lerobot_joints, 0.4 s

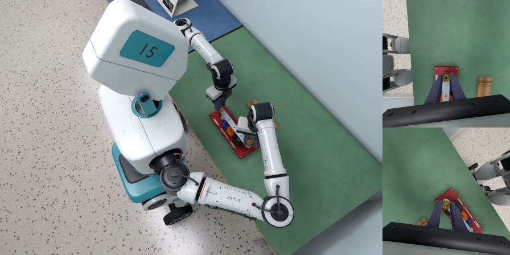R joints 87 48 -76 118 -85 101 -158, 387 -188 98, 0 1 -100, -75 66 1, 25. L joints 88 20 -80 109 -89 99 -167, 372 32 83, 0 0 -100, 97 23 0, 25. Torso joints 276. Base. Camera 55 -450 1056, 14 41 -90, 89 -45 -7
{"right_j1.pos": 87.2, "right_j2.pos": 48.2, "right_j3.pos": -75.7, "right_j4.pos": 118.4, "right_j5.pos": -85.5, "right_j6.pos": 101.4, "right_j7.pos": -158.4, "right_grip.pos": 19, "left_j1.pos": 87.8, "left_j2.pos": 19.8, "left_j3.pos": -80.0, "left_j4.pos": 109.2, "left_j5.pos": -89.0, "left_j6.pos": 99.4, "left_j7.pos": -167.2, "left_grip.pos": 19, "t1.pos": 275.8, "forward.pos": 0.0, "left.pos": 0.0, "turn_left.pos": 0.0}

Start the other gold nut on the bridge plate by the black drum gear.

{"right_j1.pos": 85.7, "right_j2.pos": 48.5, "right_j3.pos": -76.5, "right_j4.pos": 118.9, "right_j5.pos": -87.4, "right_j6.pos": 100.1, "right_j7.pos": -158.5, "right_grip.pos": 0, "left_j1.pos": 87.7, "left_j2.pos": 19.8, "left_j3.pos": -80.1, "left_j4.pos": 109.2, "left_j5.pos": -89.1, "left_j6.pos": 99.3, "left_j7.pos": -167.0, "left_grip.pos": 0, "t1.pos": 275.8, "forward.pos": 0.0, "left.pos": 0.0, "turn_left.pos": 0.0}
